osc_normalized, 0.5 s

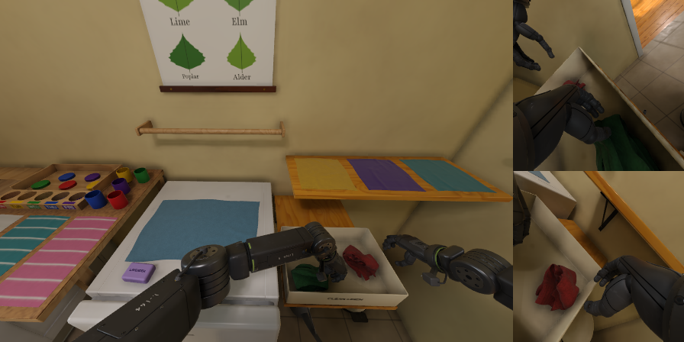R 440 -438 132, 17 3 -98, 97 18 18, 36, tips 13 15 105, 18 63 105, 3 64 106, -11 64 102, -23 66 92. L 405 -236 59, 0 16 -99, 4 99 16, 25, tips 12 -21 104, 18 -58 105, 3 -58 106, -11 -59 102, -23 -60 92. Base. Head 0 34. Camera 140 -3 663, 82 0 -57, 0 -100 0

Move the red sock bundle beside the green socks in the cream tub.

[0.000, 0.000, 0.000, 0.000, 0.000, 0.000, 0.10, 0.000, 0.000, 0.000, 0.000, 0.000, 0.000, 0.000, 0.000, 0.000, 0.000, 0.000, 0.000, 0.000, 0.000, 0.000, 0.009, 0.031, 0.232, -0.224, 0.012, 0.027, 0.24, -0.001, 0.017, 0.000, 0.000, -0.012, 0.000, 0.000, -0.010, 0.000, 0.000, -0.012, 0.000, 0.000, -0.013, 0.000, 0.000, 0.000, 0.000, 0.000, 0.000]
